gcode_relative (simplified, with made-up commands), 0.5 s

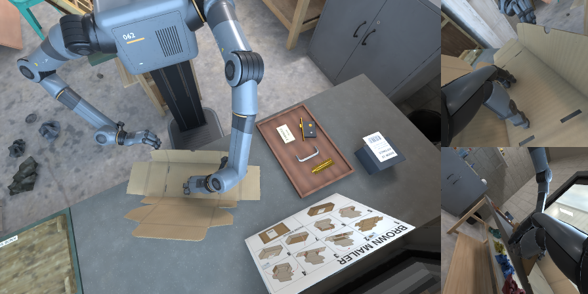R 300 -155 832, 34 55 -76, 16 76 62, 0, tips 16 41 123, 24 52 125, 6 50 124, -13 51 121. L 552 -13 817, 1 -2 -100, 37 93 -2, 86, tips 16 5 124, 28 -99 125, 6 -96 124, -17 -100 121. Base. Camera 770 68 1690, -38 5 -92, 30 95 -7

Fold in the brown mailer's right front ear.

T1 G91 G1 X68.0 Y-22.7 Z-4.2 A0.3 B1.3 C0.2 S0.0
T2 G91 G1 X0.0 Y0.0 Z0.0 A0.0 B0.0 C0.0 S88.0
